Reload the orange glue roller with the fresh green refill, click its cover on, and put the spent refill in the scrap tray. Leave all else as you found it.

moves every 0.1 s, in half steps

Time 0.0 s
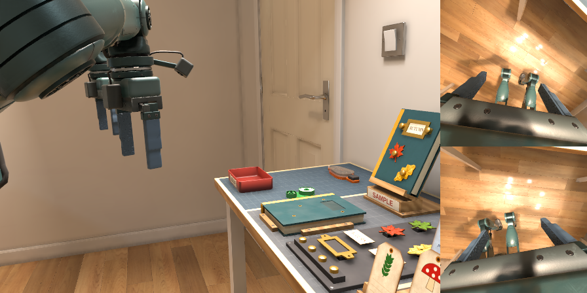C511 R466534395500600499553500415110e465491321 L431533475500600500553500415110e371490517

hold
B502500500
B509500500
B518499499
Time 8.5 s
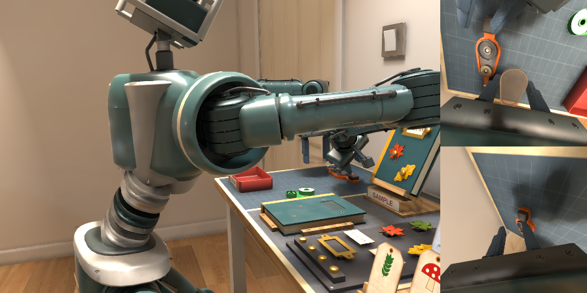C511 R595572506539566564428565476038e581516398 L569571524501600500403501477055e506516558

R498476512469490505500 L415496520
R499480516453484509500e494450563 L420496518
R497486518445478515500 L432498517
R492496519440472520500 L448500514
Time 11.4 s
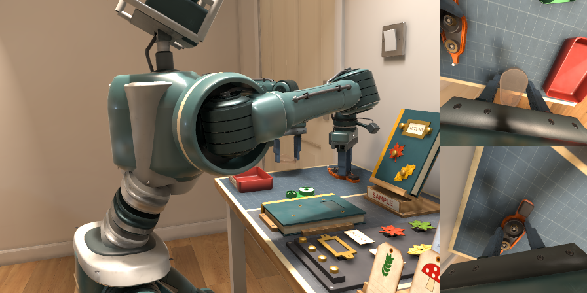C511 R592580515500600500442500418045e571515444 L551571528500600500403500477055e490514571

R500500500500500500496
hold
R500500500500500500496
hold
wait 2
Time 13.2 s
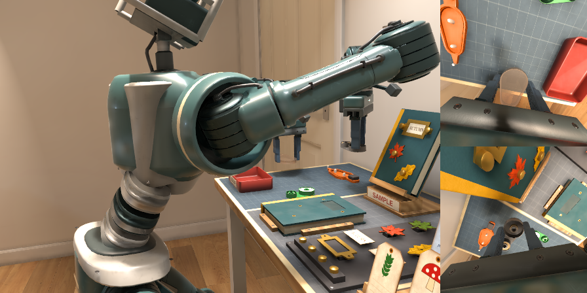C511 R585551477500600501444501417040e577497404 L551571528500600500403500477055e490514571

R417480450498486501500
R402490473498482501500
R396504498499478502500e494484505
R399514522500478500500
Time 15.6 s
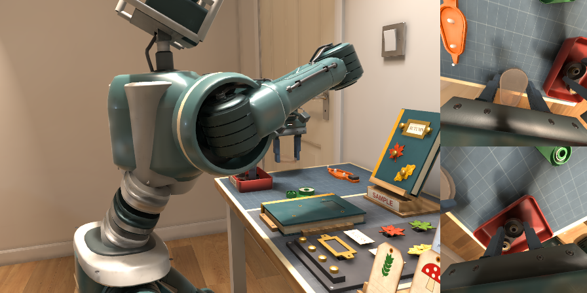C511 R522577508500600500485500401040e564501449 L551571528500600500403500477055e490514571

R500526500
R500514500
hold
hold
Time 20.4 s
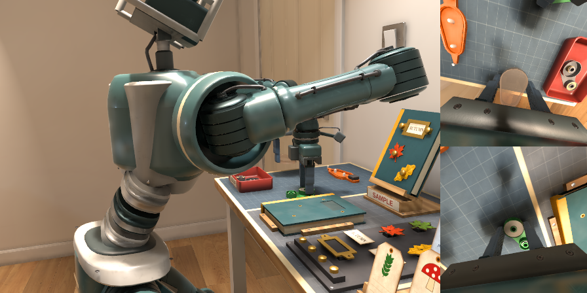C511 R555581483500600500503500400041e579506415 L551571528500600500403500477055e490514571

R500496500
R500482500500504500500
R502464501500510500500
R508450500500528500500
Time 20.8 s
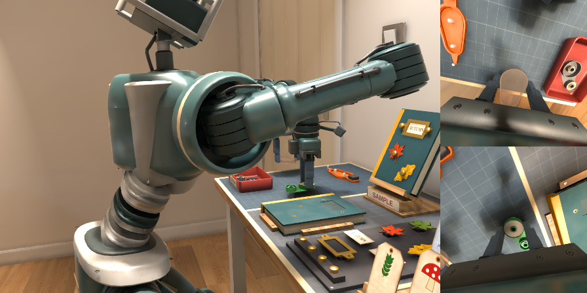C511 R555576483500600500497500400041e579504414 L551571528500600500403500477055e490514571

R518446501500548500500
R541454502500562500500
R561466504500568500500e494480486
R574480518502570501500e495486503
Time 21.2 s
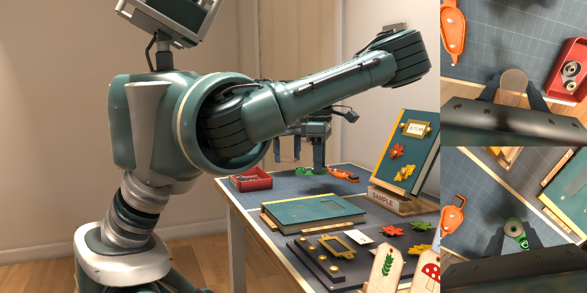C511 R566567484500600500451500413041e577499411 L551571528500600500403500477055e490514571

R577490536500570500500
R577498550500568500500
R573504557501564498500
R566510566501566498500
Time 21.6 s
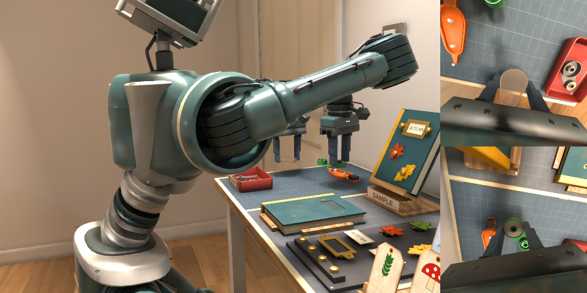C511 R580566494499600500418499443041e577500420 L551571528500600500403500477055e490514571

R558514572501570498500
R545520574501570498500
R531524570501566498500
R520522560501554498500
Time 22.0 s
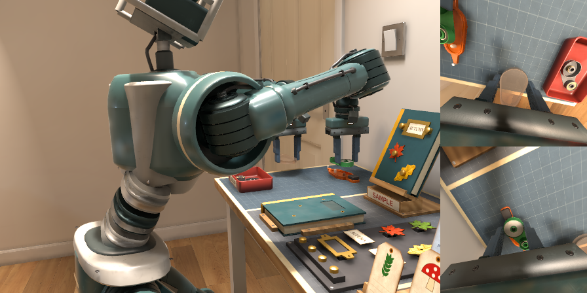C511 R591571511499600499400499497041e573505437 L551571528500600500403500477055e490514571

R510518545502538499500
R503510524502518499500
hold
hold
R498500499500500500500
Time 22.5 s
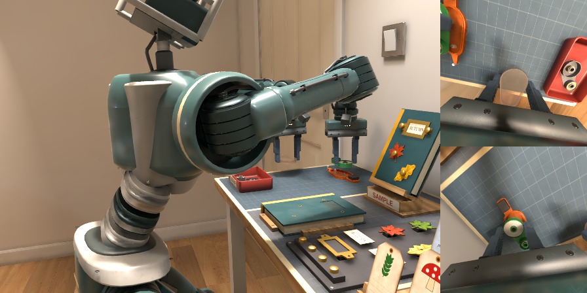C511 R592572515500600500400500510041e570508444 L551571528500600500403500477055e490514571

hold
R500500500
R500502500
R498516501
R498528501500502500500
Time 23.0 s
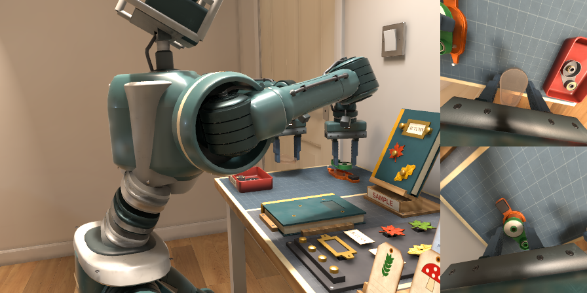C511 R591575515500600500400500510041e570509444 L551571528500600500403500477055e490514571

R498528501
R500522500
R500520500
R500518500
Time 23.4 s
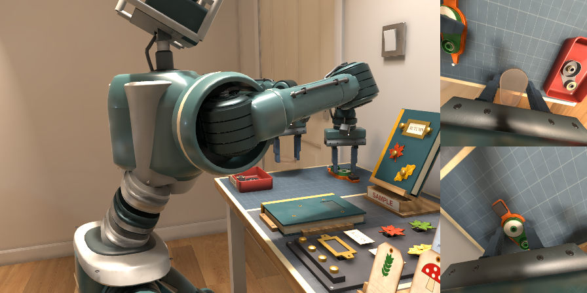C511 R591580516500600500401500511041e571512444 L551571528500600500403500477055e490514571

R500510500
hold
hold
R500500500500500500516
R500498500
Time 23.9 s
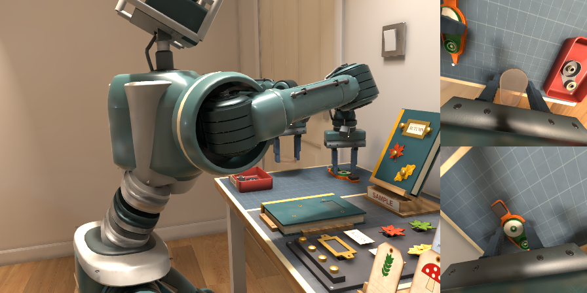C511 R591580516500600500401500511045e571512444 L551571528500600500403500477055e490514571

hold
R500496500
R500484500
R499468498
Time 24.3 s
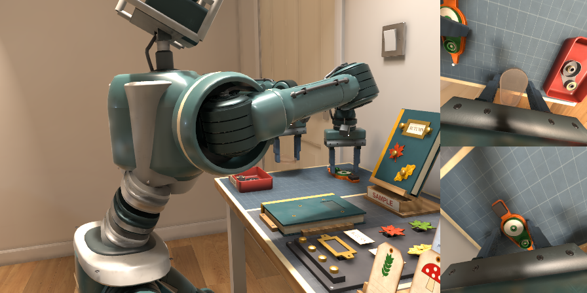C511 R591579516500600500401500511057e571511444 L551571528500600500403500477055e490514571

R491458483e502460478
R480456463e512454453
R468464440e520456433
R459474427 L504500499
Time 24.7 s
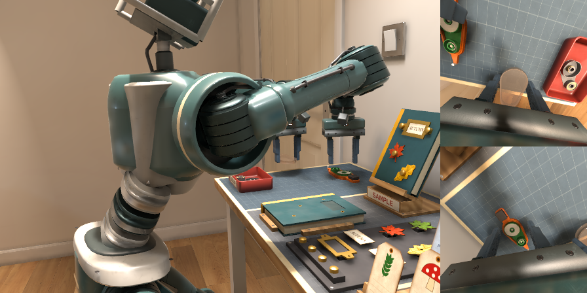C511 R588571510500600500401500511057e573502435 L551571529500600500403500477055e490514571

R457480420 L523502494
R456482418 L546502487
R456484418 L568502481
R455484420 L582504477
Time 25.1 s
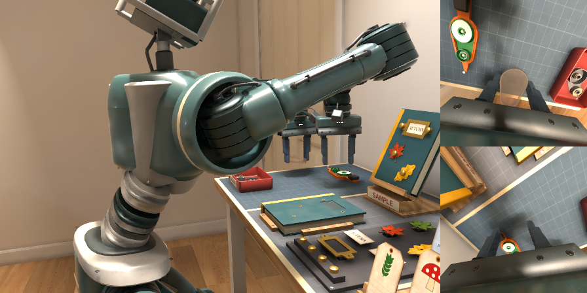C511 R577566490501600501401501511057e576495416 L560571526499600500403499477055e498515566

R456484422 L591504475
R460484425 L593504474
R468486440e490482443 L591504475
R475490457 L586504478
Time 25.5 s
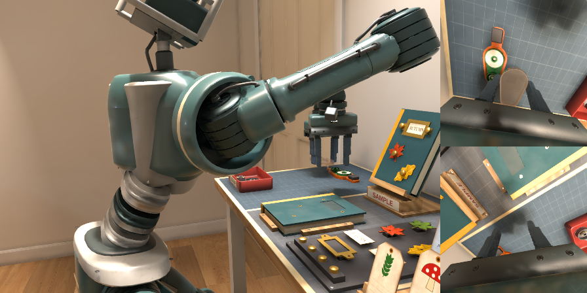C511 R569562474501600501401501511057e574492401 L580572521499600500403499477055e512517551

R488496478 L570502481501502496500
R496500493 L550500486
L527500493
hold
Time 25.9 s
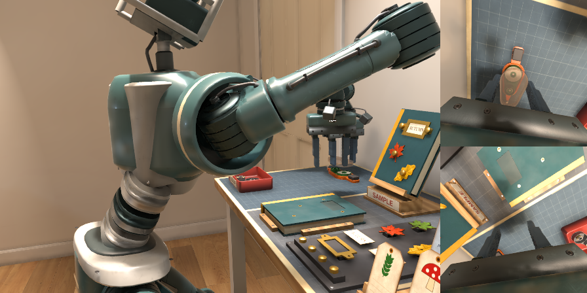C511 R567562471500600500401500511057e574491398 L591573518500600500403500477055e519518538

hold
hold
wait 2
R502500501
hold
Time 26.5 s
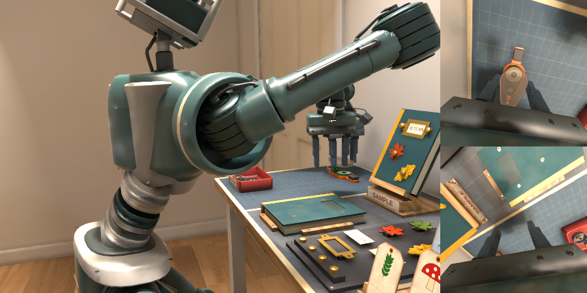C511 R567562472500600500401500511057e574491398 L591573518500600500403500477055e519518539

hold
hold
L500516500
L501530498499498502500e504506493
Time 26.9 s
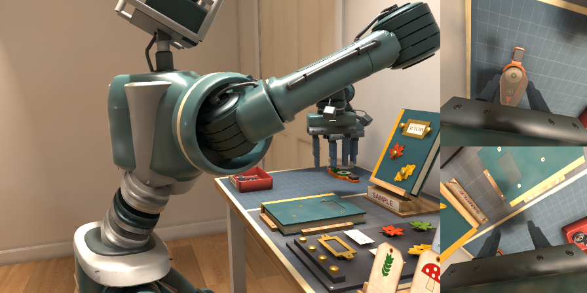C511 R567562472500600500401500511057e574491398 L591575518500600500403500477055e519519539

L501530498e504506493
L502520499e501510498
L500518500
L500518500501500498500
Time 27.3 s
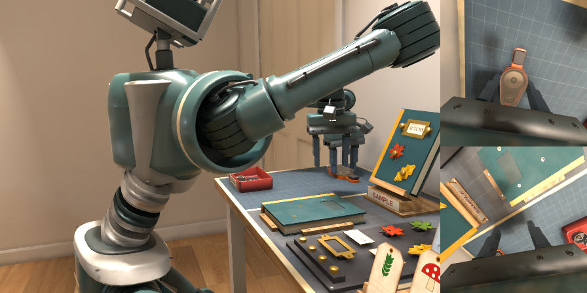C511 R567562472500600500401500511057e574490398 L591580517500600500403500476055e520521538

L500518500
L500518500
L500526500
L500532500
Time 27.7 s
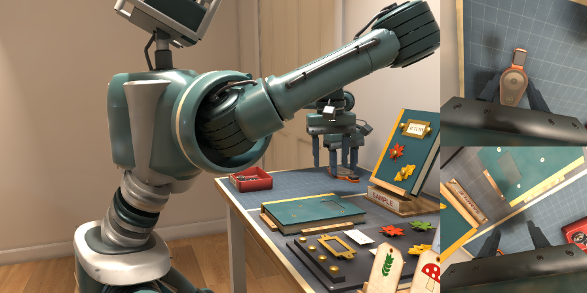C511 R567562471501600500401501511057e574491399 L591580517501600500403501476055e519522538

hold
hold
R504502501 L498520499
L498508499
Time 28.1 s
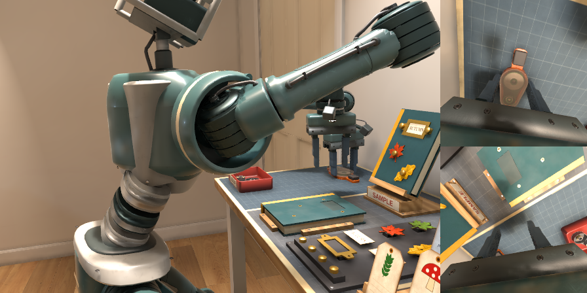C511 R567562471500600500401500511057e574491399 L591581517501600500403501476055e519522538

L498496499
L500486500
L500486500
L500492500
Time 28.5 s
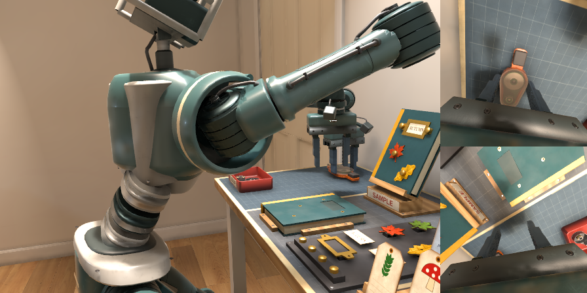C511 R567562472500600500401500511057e574491398 L591579517500600500403500477055e519521538

L500498500
hold
L500500500
L500508500
L500514500
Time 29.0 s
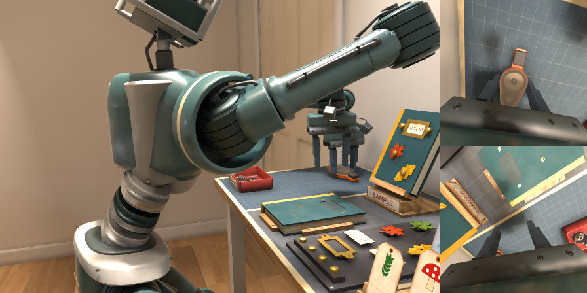C511 R567562472500600500401500511057e574491398 L591579517500600500403500476055e519521538

L500510500
hold
hold
L500500500500500500540
L500498500500500500540
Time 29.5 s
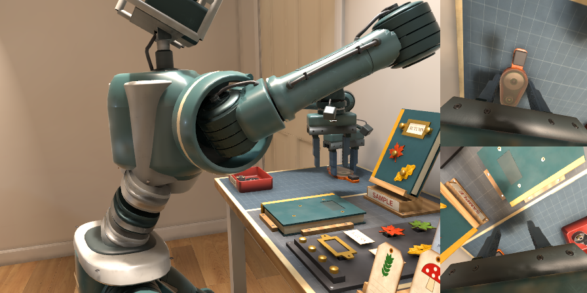C511 R567562472500600500401500511057e574491398 L591580517500600500403500476057e519522538

L500498500500500500540
L500496500500500500540
L500486500500500500535
L500470500
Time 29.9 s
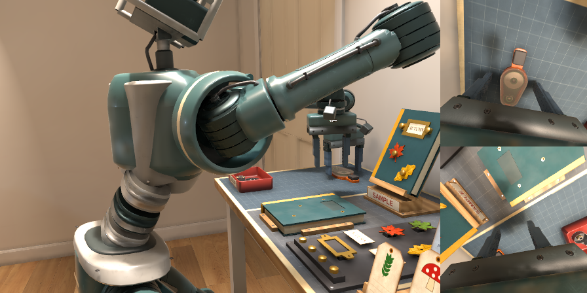C511 R567562472500600500401500511057e574491398 L591579517500600500403500477093e519521538

L498452499
L494442498e498462501
L482438497
L470440495
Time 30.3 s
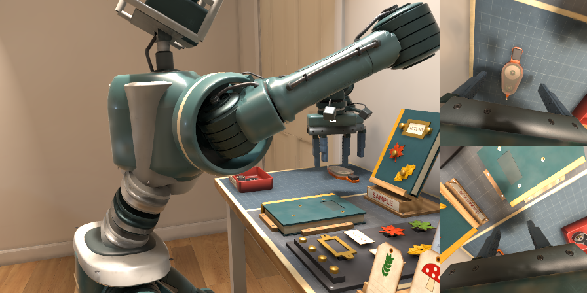C511 R567562471500600500401500511057e574491398 L589567517500600500403500477110e518514540

L469452493
L473468494
L484484497499500502500
hold
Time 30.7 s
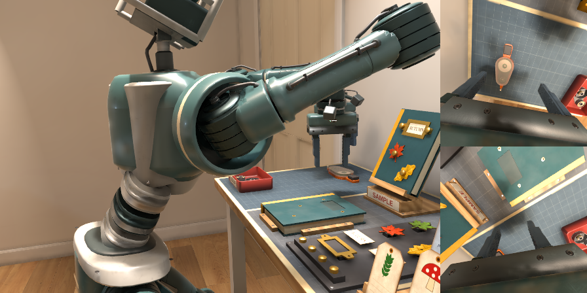C511 R567562472500600500401500511057e574491398 L584559516500600500403500477110e515510545

hold
hold
hold
hold
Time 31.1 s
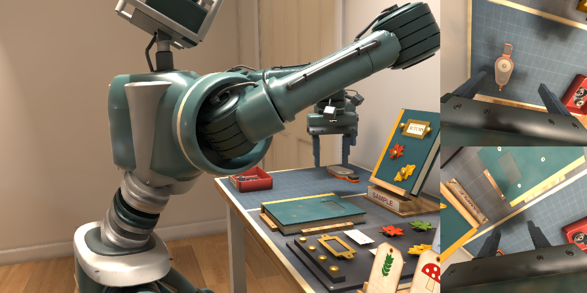C511 R567562472500600500401500511057e574491398 L584559516500600500403500477110e515510544

hold
hold
hold
hold
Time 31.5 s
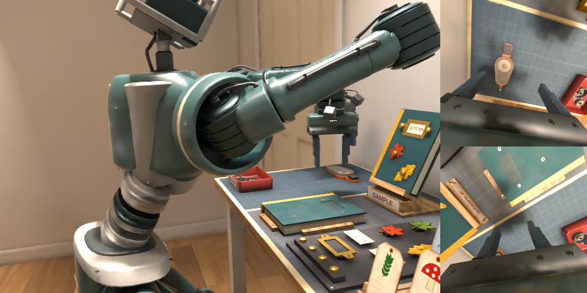C511 R567562472500600500401500511057e574491398 L584559516500600500403500477110e515510544

done
